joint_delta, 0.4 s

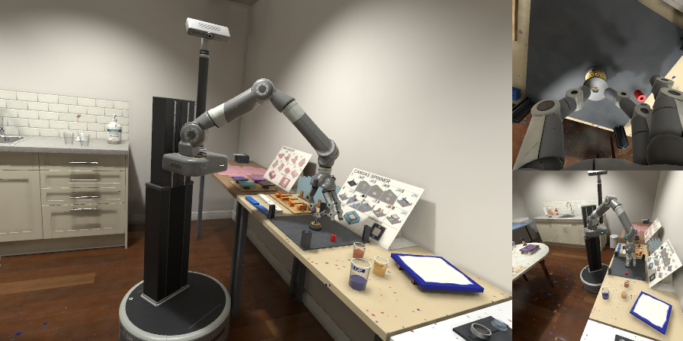R joints -29 48 -14 84 -2 57 9, 658 207 100, 0 -1 -100, 97 -25 0, 24, tips 0 -25 176, 30 98 176, 0 22 178, -30 94 176. Torso joints 810. Base. Camera 1062 -1026 516, -51 83 -20, 84 54 10

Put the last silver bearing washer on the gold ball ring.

R501519504498510479506485t500507498i500500500m500488496r500500500 B500500500
